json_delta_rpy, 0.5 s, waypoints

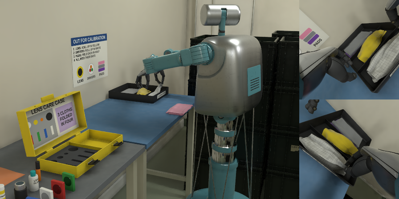R 638 -225 920, -26 -7 -96, 93 25 -27, 0, tips 15 43 123, 21 55 125, 4 55 124. L 621 1 933, 1 -9 -100, -100 -5 0, 30, tips 15 -25 124, 21 -69 125, 4 -70 125. Base. Camera -853 1781 1462, 60 -75 -26, -78 -63 1

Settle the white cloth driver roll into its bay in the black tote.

{"right": {"position": {"x": -7.1, "y": -1.4, "z": -4.8}, "rotation": {"roll": 0.7, "pitch": -3.1, "yaw": 0.0}, "thumb": {"thumb_x": 1.3, "thumb_y": 4.9, "thumb_z": -1.9}, "index": {"index_x": -0.4, "index_y": -5.0, "index_z": -1.9}, "middle": {"middle_x": 0.0, "middle_y": 0.8, "middle_z": 0.0}}, "left": {"position": {"x": -0.2, "y": 0.0, "z": 0.2}, "thumb": {"thumb_x": 0.6, "thumb_y": 0.2, "thumb_z": 0.1}, "index": {"index_x": 0.0, "index_y": -0.5, "index_z": 0.1}, "middle": {"middle_x": 0.0, "middle_y": -0.3, "middle_z": 0.0}}, "base": {"forward": 0.0, "left": -0.1, "turn_left": 0.0}}
